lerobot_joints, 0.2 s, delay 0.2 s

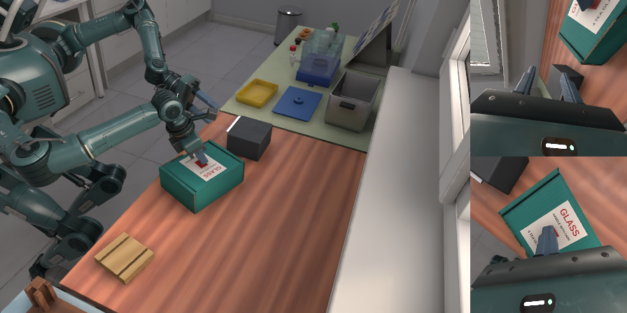R joints 94 38 -79 75 -93 79 6, 627 -205 91, 36 21 -91, 51 -86 0, 0. L joints 114 13 -113 91 -143 42 1, 629 -64 152, 85 -39 -36, -32 16 -93, 50. Torso joints 173. Base. Camera 744 -962 733, -3 77 -63, 100 8 5
{"right_j1.pos": 94.1, "right_j2.pos": 38.4, "right_j3.pos": -79.3, "right_j4.pos": 74.6, "right_j5.pos": -93.1, "right_j6.pos": 78.9, "right_j7.pos": 5.8, "right_grip.pos": 0, "left_j1.pos": 113.9, "left_j2.pos": 13.2, "left_j3.pos": -113.4, "left_j4.pos": 90.9, "left_j5.pos": -142.7, "left_j6.pos": 42.5, "left_j7.pos": 1.4, "left_grip.pos": 45, "t1.pos": 172.8, "forward.pos": 0.0, "left.pos": 0.0, "turn_left.pos": 0.0}

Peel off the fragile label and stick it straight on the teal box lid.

{"right_j1.pos": 94.2, "right_j2.pos": 39.8, "right_j3.pos": -79.3, "right_j4.pos": 82.4, "right_j5.pos": -94.0, "right_j6.pos": 79.4, "right_j7.pos": 12.3, "right_grip.pos": 0, "left_j1.pos": 113.8, "left_j2.pos": 13.2, "left_j3.pos": -113.4, "left_j4.pos": 90.9, "left_j5.pos": -142.7, "left_j6.pos": 42.5, "left_j7.pos": 1.4, "left_grip.pos": 45, "t1.pos": 172.8, "forward.pos": 0.1, "left.pos": 0.0, "turn_left.pos": 0.0}
